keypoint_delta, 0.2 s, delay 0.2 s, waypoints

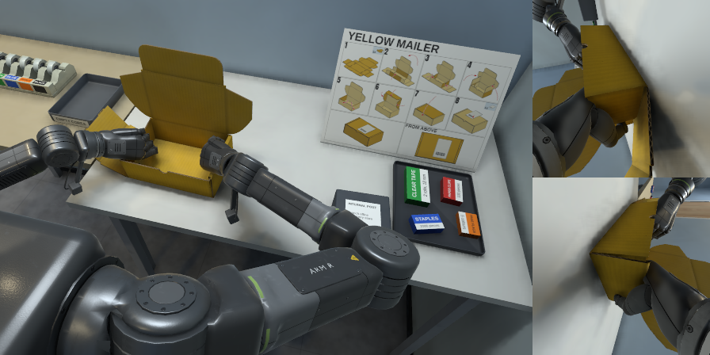R -83 678 619, 22 63 74, -96 1 28, 5, tips 15 38 123, 20 59 123, 4 58 124, -13 60 121, -28 60 109. L -298 682 668, 16 56 81, -98 0 19, 0, tips 17 -39 105, 19 -54 106, 6 -45 63, -10 -43 56, -22 -42 51. Base. Camera 712, 2 77 64, 100 -3 0

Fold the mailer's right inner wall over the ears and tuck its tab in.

R501519494494487512503487508t501510497i501500500m500497499r500499498l500500500 L498514499501492505501492505t503486491i503512492m500500500r500501500l500500500 B500500500
